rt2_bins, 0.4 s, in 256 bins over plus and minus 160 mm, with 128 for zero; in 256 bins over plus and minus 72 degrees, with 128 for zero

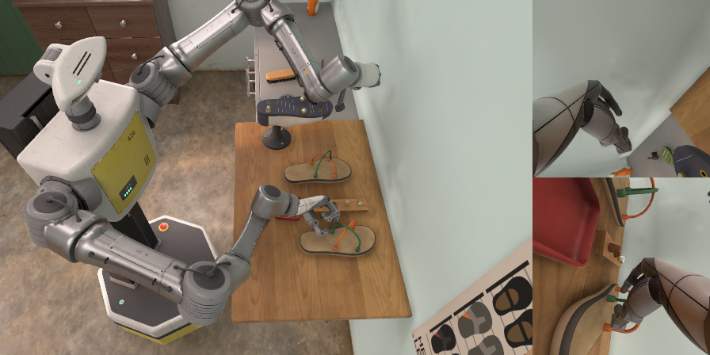R 702 101 49, 76 -29 -58, 41 91 8, 13, tips 16 30 122, 18 72 123, 7 47 80, -11 43 71. L 660 483 288, -28 64 -72, -90 -44 -4, 13, tips 16 -30 122, 18 -72 124, 7 -47 80, -11 -43 71. Base. Camera 690 -472 1063, -19 55 -81, 95 32 0

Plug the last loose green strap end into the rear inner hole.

0 112 135 175 134 142 130 222 128 128 128 128 128 128 128 128 128 128 128 128 128 128 128 128 128 128 223 128 128 128 128 128 128 128 128 128 128 128 128 128 128 128
